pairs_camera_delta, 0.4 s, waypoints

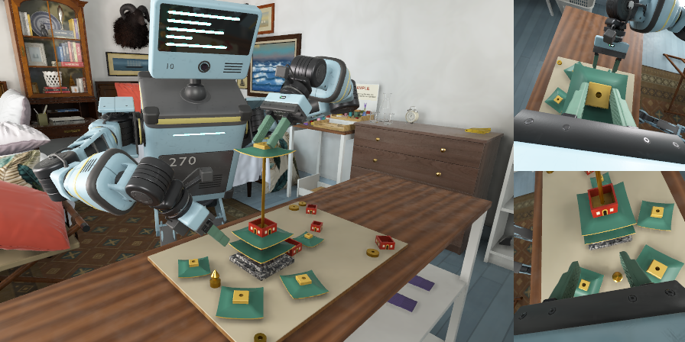R -99 143 734, 47 59 65, 68 23 -70, 65. L 19 -70 742, -51 83 -22, -67 -22 71, 36. Base. Camera 477, 2 -96 -29

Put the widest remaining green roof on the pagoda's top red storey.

R: position x=+0 y=+0 z=+0 | L: position x=-2 y=+114 z=+34 grip=-7 | base forward=+0 left=+0 turn_left=+0.0
